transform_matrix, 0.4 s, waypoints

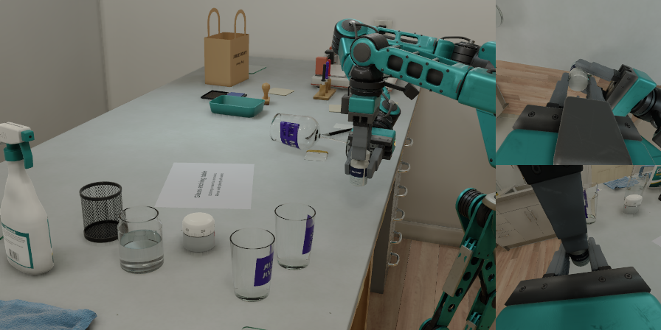R 496 -47 109, 74 59 -31, 62 -78 1, 36. L 497 -46 150, 1 0 -100, -72 -69 -1, 37. Camera 1206 875 557, -41 -84 -36, -90 43 1
right matrix: 0.238 0.624 0.744 0.496 0.201 -0.781 0.591 -0.047 0.950 0.008 -0.312 0.109; gripper: 0.036
left matrix: 0.695 -0.719 0.007 0.497 -0.719 -0.695 0.001 -0.046 0.004 -0.006 -1.000 0.150; gripper: 0.037

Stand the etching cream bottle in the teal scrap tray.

right matrix: 0.234 0.634 0.737 0.497 0.203 -0.773 0.601 -0.046 0.951 0.009 -0.309 0.109; gripper: 0.030
left matrix: 0.677 -0.736 0.005 0.496 -0.736 -0.677 0.002 -0.046 0.002 -0.005 -1.000 0.149; gripper: 0.056
